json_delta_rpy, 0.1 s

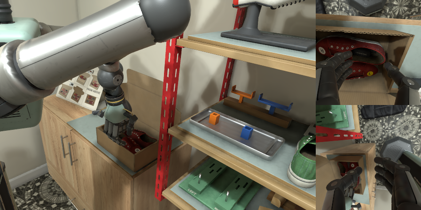R 366 -86 298, 19 8 -98, -89 -41 -20, 28, tips 0 -24 144, 23 22 147, 0 22 146, -23 22 146. L 414 239 132, 12 4 -99, -39 92 -1, 76, tips 0 48 145, 23 -46 147, 0 -46 147, -23 -46 146. Base. Camera 199 -739 755, 36 82 -44, 92 -38 6

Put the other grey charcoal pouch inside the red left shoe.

{"right": {"position": {"x": -0.2, "y": -0.5, "z": 0.0}, "grip": 0.23}, "left": {"position": {"x": -3.7, "y": 15.2, "z": 9.9}, "rotation": {"roll": 0.1, "pitch": 0.8, "yaw": -0.6}, "grip": 0.49, "thumb": {"thumb_x": 0.0, "thumb_y": -3.0, "thumb_z": 0.0}, "index": {"index_x": 0.0, "index_y": 3.2, "index_z": 0.0}, "middle": {"middle_x": 0.0, "middle_y": 4.2, "middle_z": 0.0}, "ring": {"ring_x": 0.0, "ring_y": 3.1, "ring_z": 0.0}}}
